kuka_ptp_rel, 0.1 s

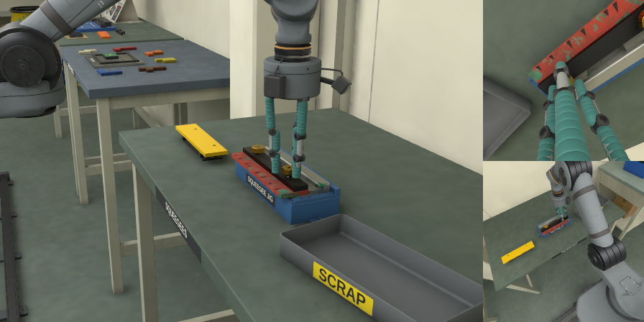R joints 2 4 44 81 -17 64 152, 651 -50 88, 0 0 -100, -7 100 0, 33. Torso joints 779. Base. Camera 181 -938 467, 36 86 -35, 92 -39 0

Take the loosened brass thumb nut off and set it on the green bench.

PTP_REL {A1 0.23, A2 -0.34, A3 -0.03, A4 0.05, A5 0.01, A6 -0.04, A7 -1.80}
